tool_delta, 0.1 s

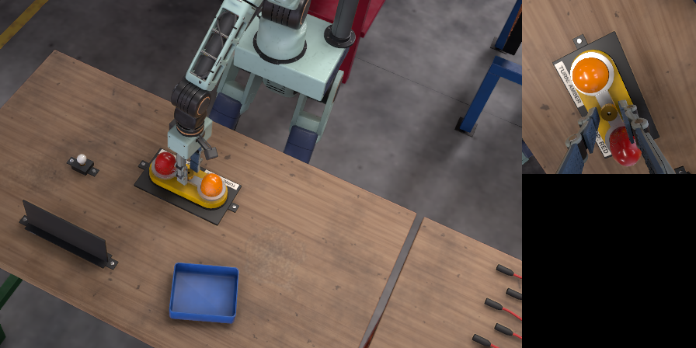R -20 1574 1078, 1 100 1, -58 1 -81, 36. Camera 1646, 8 82 56, 99 -10 0

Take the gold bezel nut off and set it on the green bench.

R500500500499500554500
